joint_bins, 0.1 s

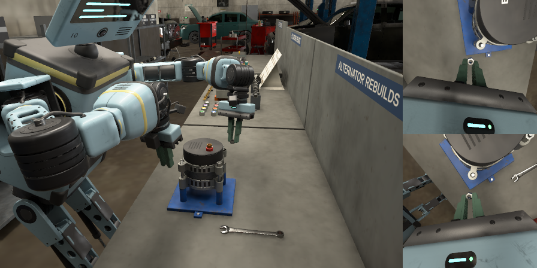R joints 120 53 -89 134 94 -80 15, 372 -162 1008, 9 19 -98, 92 -40 1, 12. L joints 116 14 -86 72 100 -87 -55, 557 20 1009, -7 -19 -98, -92 39 -1, 12. Torso joints 436. Base. Camera 568 -885 1397, -12 92 -38, 99 12 -2

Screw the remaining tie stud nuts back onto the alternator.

127 120 130 116 134 126 94 1 131 130 126 142 125 134 169 0 127 128 128 128
